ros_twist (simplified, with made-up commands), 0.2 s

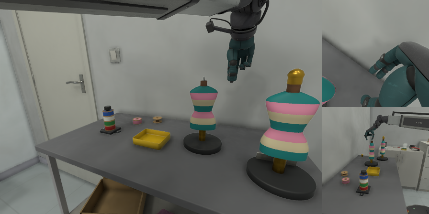R 672 -264 1055, 0 3 -100, 100 0 0, 40, tips 15 20 122, 24 75 123, 6 75 123, -9 31 78, -18 32 70. Base. Camera 97 -268 1094, 87 43 -25, 43 -90 -4

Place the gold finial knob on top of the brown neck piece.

twist: {linear: {x: 0.097, y: -0.162, z: -0.121}, angular: {x: 0.00, y: 0.03, z: -0.67}}
gripper: {position: 0.040}
thumb: {thumb_x: 0.000, thumb_y: 0.000, thumb_z: 0.000}
index: {index_x: 0.000, index_y: 0.000, index_z: 0.000}
middle: {middle_x: 0.000, middle_y: 0.000, middle_z: 0.000}
ring: {ring_x: 0.000, ring_y: 0.000, ring_z: 0.000}
little: {little_x: 0.000, little_y: 0.000, little_z: 0.000}
cmd_vel: {linear: {x: 0.000, y: 0.000}, angular: {z: 0.00}}
